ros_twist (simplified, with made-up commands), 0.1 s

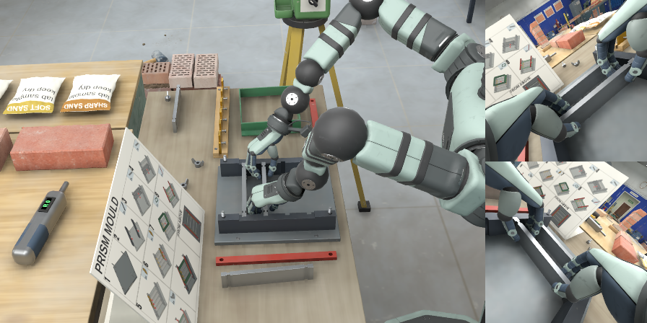R 539 -62 46, -10 24 -97, 89 46 2, 17, tips 13 24 104, 15 54 105, 3 53 105, -11 49 102. L 515 51 40, 10 -30 -95, -98 -17 -5, 17, tips 12 -23 104, 17 -53 105, 4 -52 105, -11 -52 102. Base. Camera 278 1127 1065, 20 -75 -63, -97 -22 -5

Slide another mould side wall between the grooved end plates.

right_twist: {linear: {x: -0.004, y: -0.002, z: 0.020}, angular: {x: 0.00, y: 0.00, z: 0.00}}
right_gripper: {position: 0.019}
right_thumb: {thumb_x: -0.001, thumb_y: -0.009, thumb_z: 0.000}
right_index: {index_x: 0.000, index_y: 0.000, index_z: 0.000}
right_middle: {middle_x: 0.000, middle_y: 0.000, middle_z: 0.000}
right_ring: {ring_x: 0.000, ring_y: 0.010, ring_z: -0.005}
left_twist: {linear: {x: -0.001, y: 0.007, z: 0.021}, angular: {x: 0.00, y: 0.00, z: 0.00}}
left_gripper: {position: 0.019}
left_thumb: {thumb_x: 0.000, thumb_y: 0.022, thumb_z: 0.007}
left_index: {index_x: 0.003, index_y: -0.026, index_z: -0.006}
left_middle: {middle_x: 0.000, middle_y: -0.012, middle_z: -0.005}
left_ring: {ring_x: 0.000, ring_y: 0.000, ring_z: 0.000}
cmd_vel: {linear: {x: 0.000, y: 0.000}, angular: {z: 0.00}}
